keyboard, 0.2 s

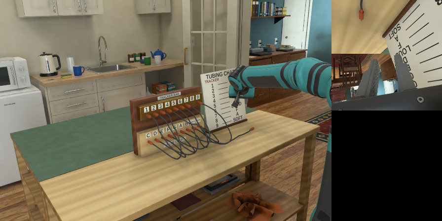R 355 396 1357, 22 67 71, -95 -1 31, 26. Base. Camera 568, -1 30 95, 100 4 0

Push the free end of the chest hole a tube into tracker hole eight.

> d18 f40 w9 e9
